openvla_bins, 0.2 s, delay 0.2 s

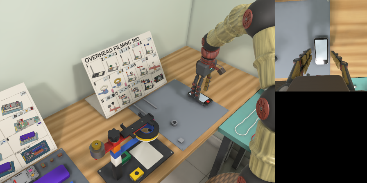R 318 -1 1163, 0 77 64, 75 -43 51, 75. Base. Camera 795, 0 -77 -64

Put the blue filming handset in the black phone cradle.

128 130 130 128 128 128 144 128 128 128
